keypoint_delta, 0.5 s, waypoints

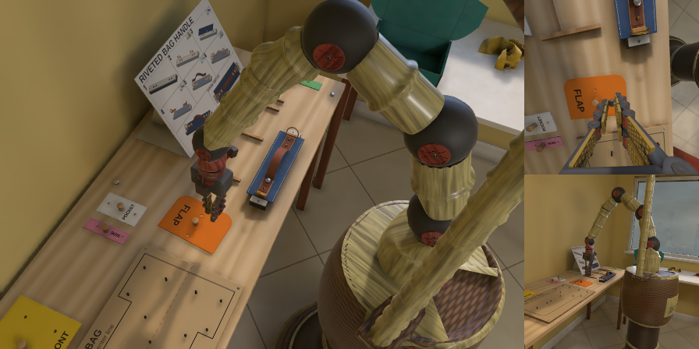R -57 1082 659, 0 100 -1, 86 0 -51, 12. Base. Camera 1172, 5 81 58, 100 -7 0

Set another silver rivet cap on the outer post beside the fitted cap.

R610496589509500502494500500 B500500500
